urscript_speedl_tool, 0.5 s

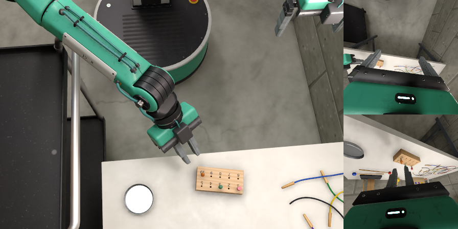R 48 806 178, 40 78 -47, 76 0 65, 20. L 283 607 399, 0 100 0, 100 0 9, 110. Camera 912, 1 95 33, 100 -1 0

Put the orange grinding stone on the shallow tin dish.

speedl(in_tool([0.002, 0.001, 0.033, 0.00, -0.01, 0.01]), a=5) # right
rq_move(208) # right
speedl(in_tool([0.001, 0.000, -0.001, 0.00, 0.00, 0.00]), a=5) # left
rq_move(0) # left
